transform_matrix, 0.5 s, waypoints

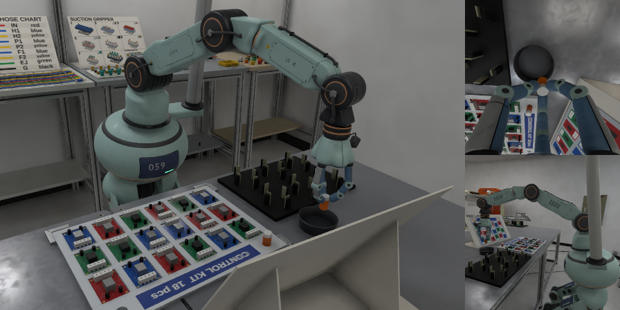R 622 158 96, 1 0 -100, 93 -38 1, 16, tips 0 -15 147, 14 8 147, -15 9 147. Base. Camera 1119 -484 528, -74 54 -40, 57 82 5
matrix: 0.379 0.925 0.008 0.622 0.925 -0.379 0.002 0.158 0.005 0.007 -1.000 0.096; gripper: 0.016; thumb: 0.000 -0.015 0.147; index: 0.014 0.008 0.147; middle: -0.015 0.009 0.147
base: 0.000 0.000 0.000

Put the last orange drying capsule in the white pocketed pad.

matrix: 0.379 0.925 0.008 0.603 0.925 -0.379 0.003 0.019 0.005 0.007 -1.000 0.126; gripper: 0.001; thumb: 0.000 -0.011 0.146; index: 0.009 0.005 0.145; middle: -0.009 0.006 0.145
